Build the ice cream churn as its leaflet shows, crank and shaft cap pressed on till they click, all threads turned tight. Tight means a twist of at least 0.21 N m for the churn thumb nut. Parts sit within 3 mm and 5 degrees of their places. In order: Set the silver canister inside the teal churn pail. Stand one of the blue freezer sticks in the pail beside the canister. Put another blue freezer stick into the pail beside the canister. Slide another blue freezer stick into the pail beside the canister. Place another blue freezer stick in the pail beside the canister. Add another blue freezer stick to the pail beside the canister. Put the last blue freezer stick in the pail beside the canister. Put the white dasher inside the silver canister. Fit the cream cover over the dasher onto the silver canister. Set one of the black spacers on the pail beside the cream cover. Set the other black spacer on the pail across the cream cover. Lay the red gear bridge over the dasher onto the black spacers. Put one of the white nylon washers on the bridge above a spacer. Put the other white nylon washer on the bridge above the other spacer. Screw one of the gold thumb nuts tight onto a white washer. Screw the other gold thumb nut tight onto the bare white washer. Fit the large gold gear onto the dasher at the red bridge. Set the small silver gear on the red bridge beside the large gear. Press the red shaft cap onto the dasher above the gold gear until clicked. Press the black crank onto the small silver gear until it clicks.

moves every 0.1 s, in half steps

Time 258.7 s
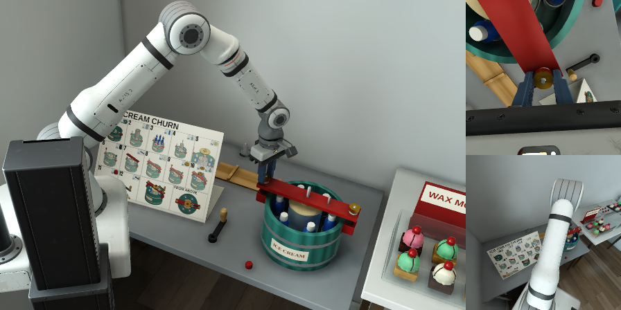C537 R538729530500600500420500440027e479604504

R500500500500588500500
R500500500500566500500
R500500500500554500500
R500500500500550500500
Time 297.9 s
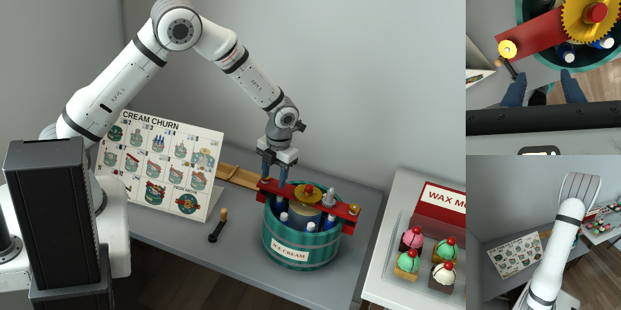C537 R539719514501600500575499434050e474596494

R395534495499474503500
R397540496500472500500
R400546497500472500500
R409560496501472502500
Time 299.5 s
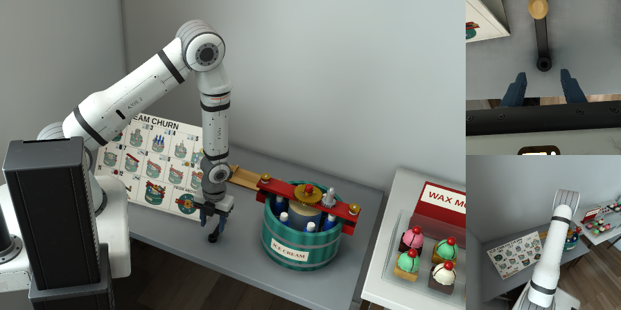C537 R500766512500600500593500463050e487615507

R503518501
R503536501
R503544501
R503542501
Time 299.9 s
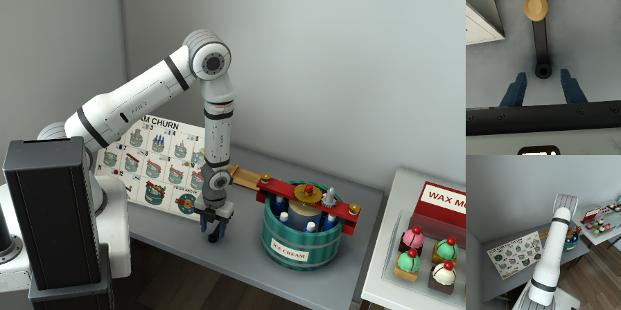C537 R500773512500600500593500463050e491621508

R500536500
R500532500
R500520500
hold
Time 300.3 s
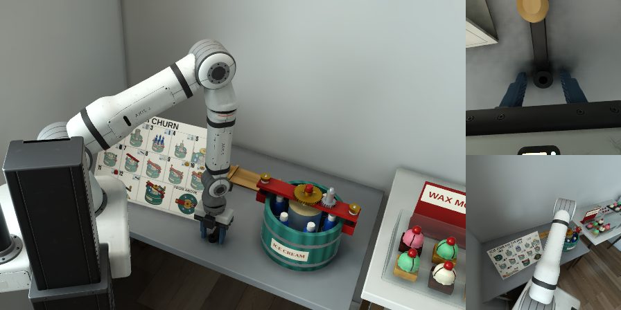C537 R501779512500600500593500463050e494628509

hold
R500498500500500500460
R500500500500500500460
R500500500500500500460
R500500500500500500460
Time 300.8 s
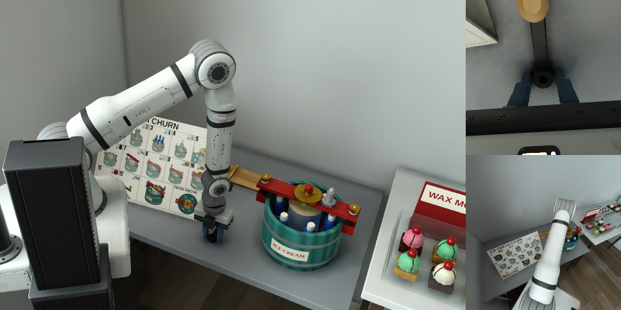C537 R501779512500600500593500463031e494628509

hold
hold
hold
hold
R500470500
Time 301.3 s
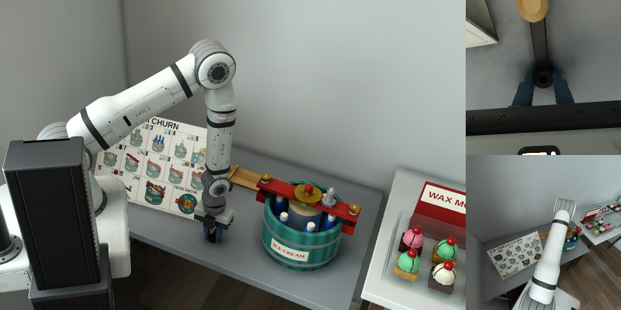C537 R501778512500600500593500463027e494628509

R500440500
R500412500
R500398500
R500392500
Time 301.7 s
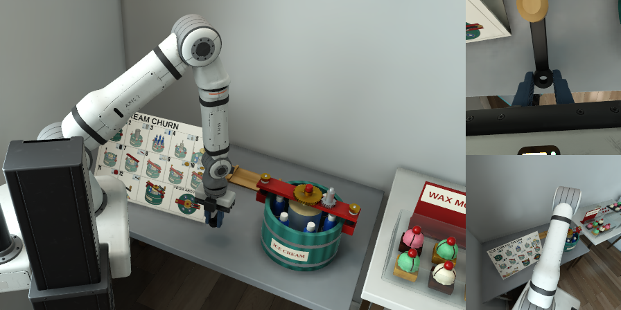C537 R501759512501600500593500463027e485612506

R500390500
R503390501
R504392500
R518394499
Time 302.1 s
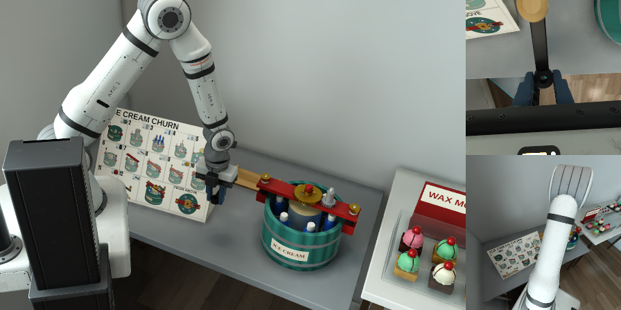C537 R501735512500600500593500463027e469593499

R532400499500502500500
R541416499500510500500
R545438497500520500500
R547456497500530500500
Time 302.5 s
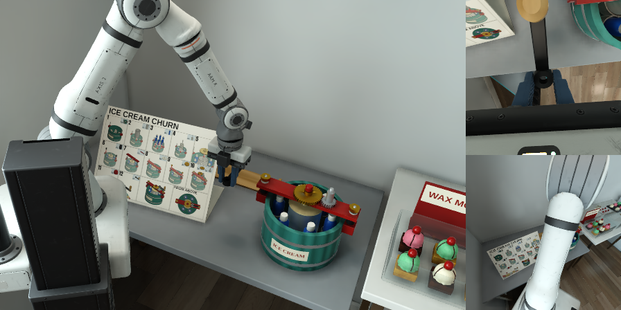C537 R510718512500600500589500454027e458585493

R547466497500536500500
R549472496500538500500
R554478496500538500500
R558482496500538500500
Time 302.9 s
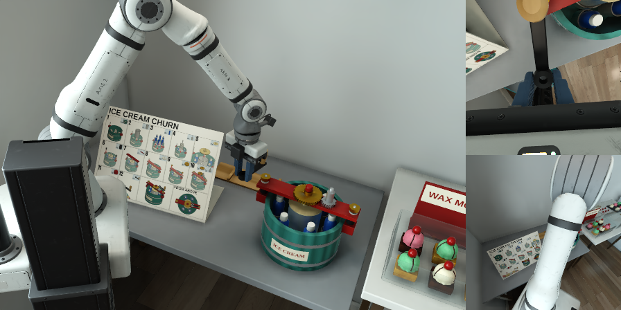C537 R521713511500600500572500431027e460586491

R562484495500538500500
R565486496500538500500
R568488497500538500500
R568490497499538498500
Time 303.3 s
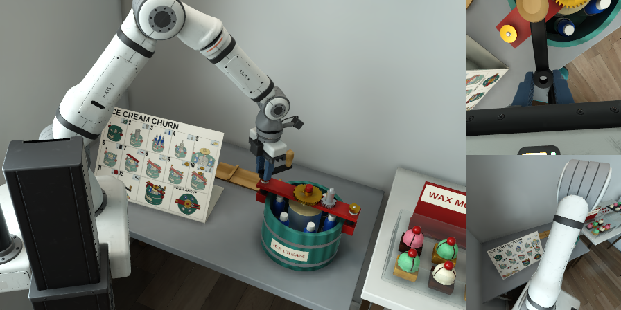C537 R535710510500600500549500413027e467590491

R567490495499536498500
R567488495502536499500
R569490494502538499500
R570490496500538500500
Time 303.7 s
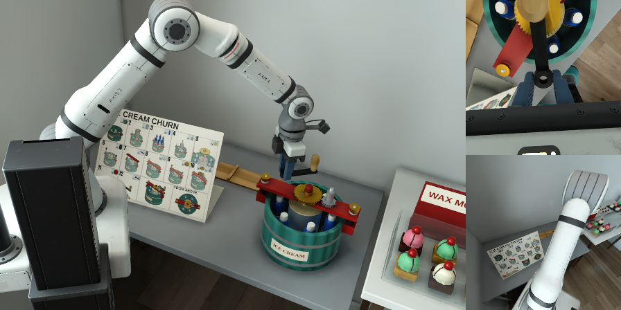C537 R550708509500600500523500403027e474596491

R568488497499538498500
R568488497499538498500
R567488495500536500500
R569490494500536500500
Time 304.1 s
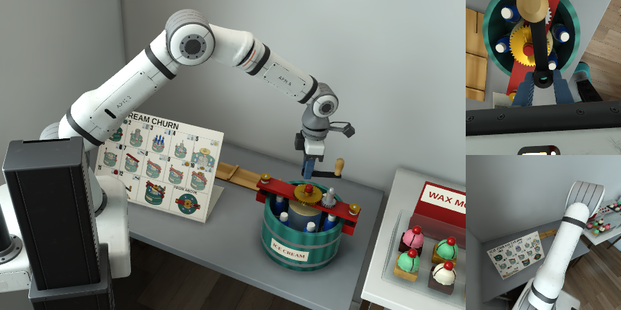C537 R565705508500600500495500400027e483604491

R569490494501538497500
R567490495501538497500
R565492496500538500500
R559504497500536500500
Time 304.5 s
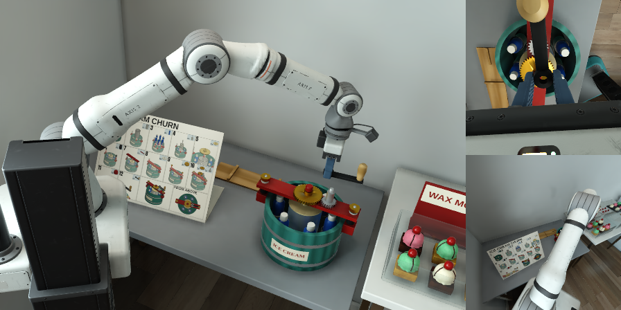C537 R579703507500600500467500406027e491614490

R549516496500532500500
R531524498499518498500
R516530500
R507524500
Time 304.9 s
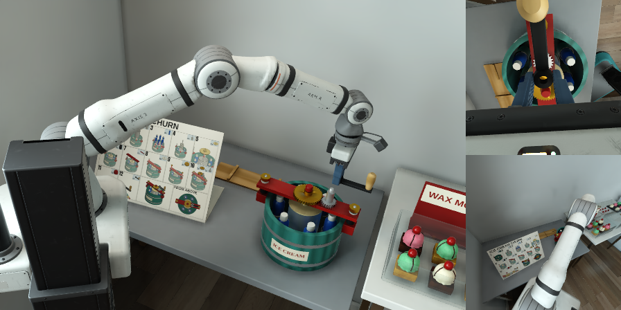C537 R585709507500600500457500410027e497623491

R504516500
R503508501
hold
hold
R500500500
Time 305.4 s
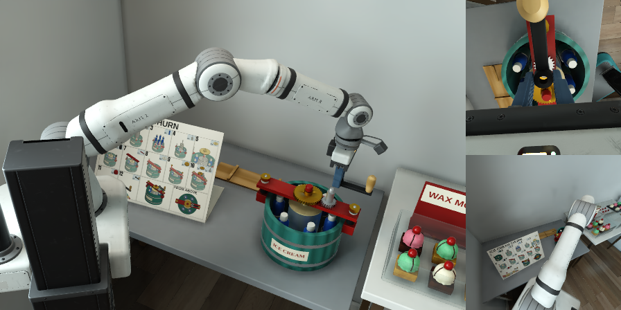C537 R585710507500600500457500410027e498625491

hold
hold
R490512503500502500500
R481524507
R484526508
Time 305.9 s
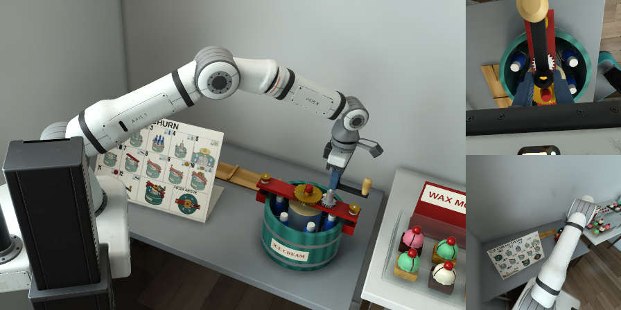C537 R583714508500600500456500410027e497624491

R492518502
R497516499
R499516498
R500510500
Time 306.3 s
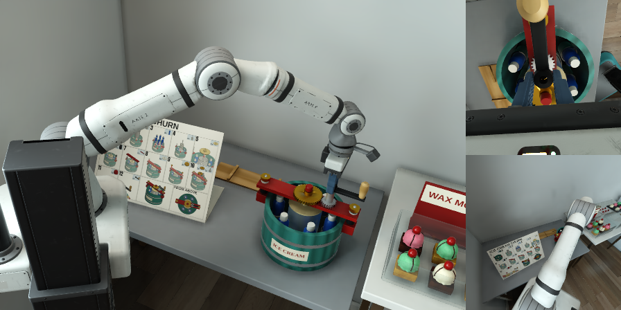C537 R583717508500600500456500410027e498624491

hold
hold
hold
R500506500
R500512500
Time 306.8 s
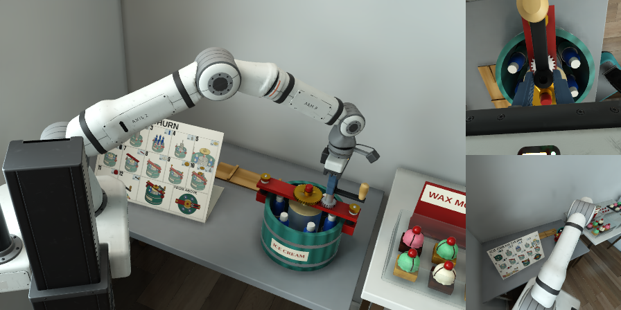C537 R583718508500600500456500410027e498625492

R500516500
R500516500
R500520500
R500526500
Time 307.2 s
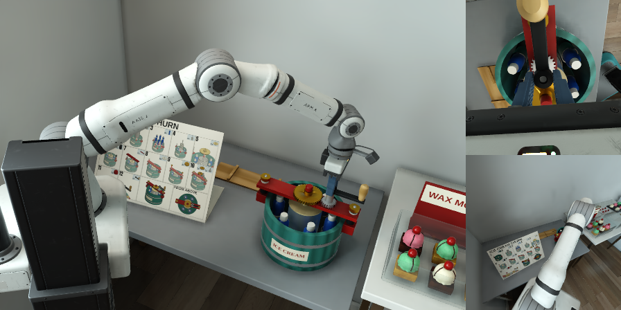C537 R583719508501600500456500410027e498626492

hold
R500526500
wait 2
R500516500
R500508500
R500500500
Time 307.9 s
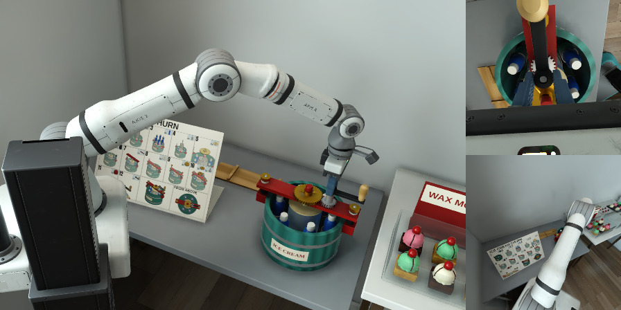C537 R583719508501600500456500410027e498625492

R500492500
hold
R500492500
hold
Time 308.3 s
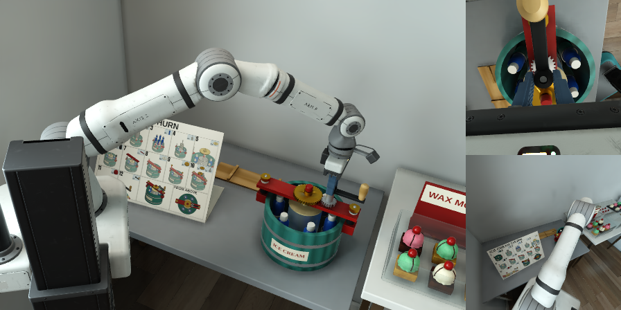C537 R583718508500600500456500410027e498625492

hold
R500502500
R500508500500500500513
hold
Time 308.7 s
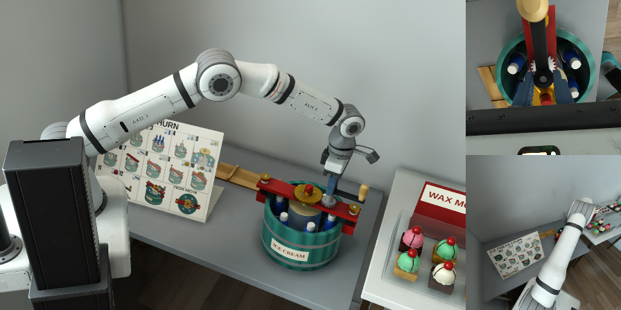C537 R583719508500600500456500410027e498625492

hold
hold
hold
hold
hold
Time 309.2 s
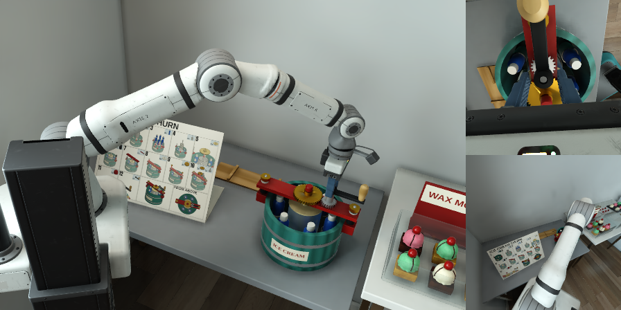C537 R583719508500600500456500410040e498625492

R500474500
R497446499500500500540
R485420498502500499540
R466412494500500500540
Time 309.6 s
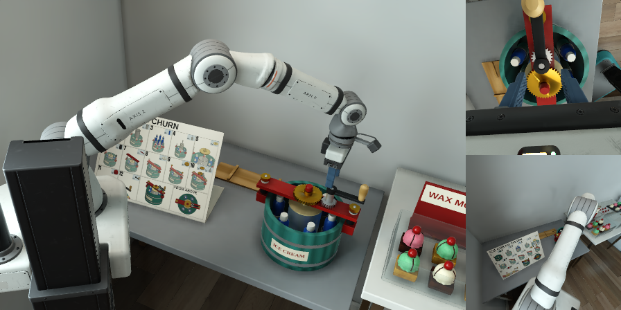C537 R581707508501600500456501410055e495620491

R440426489500500500540
R416448485500500500540
R405464482501500502540
R408474483501500502533
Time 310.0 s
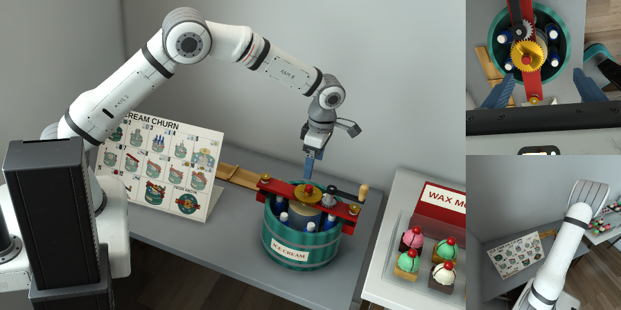C537 R563696504501600501456501410091e481602488

R425484487
R444490492498500501500
R471494494
R492498498
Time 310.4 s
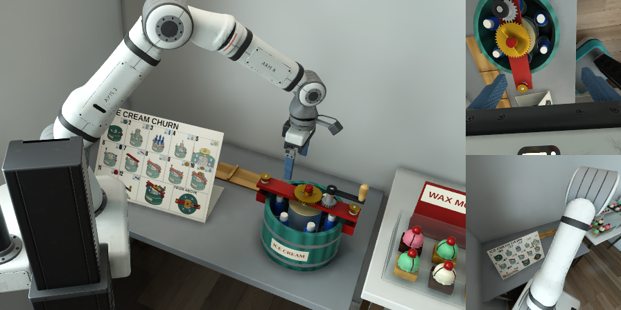C537 R553694502501600500456500410110e472593487

hold
hold
hold
hold
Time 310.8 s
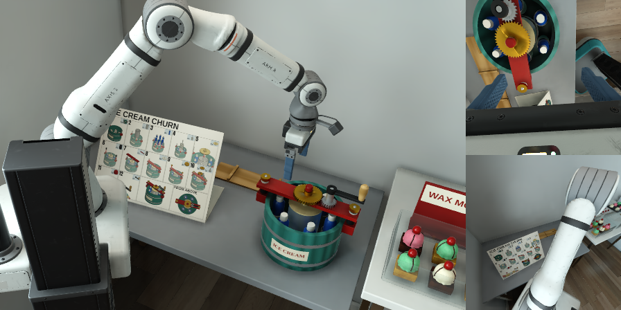C537 R553694502500600500456500410110e472593487

hold
hold
hold
hold
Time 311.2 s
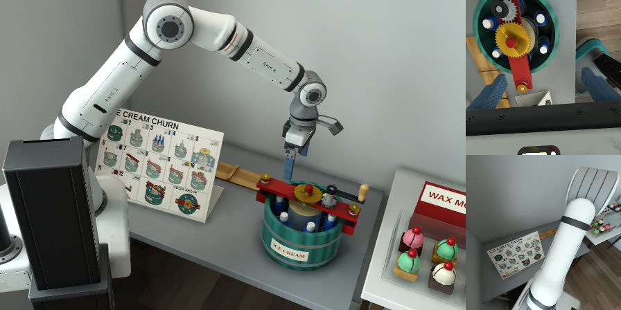C537 R553695502500600500456500410110e472593487

done
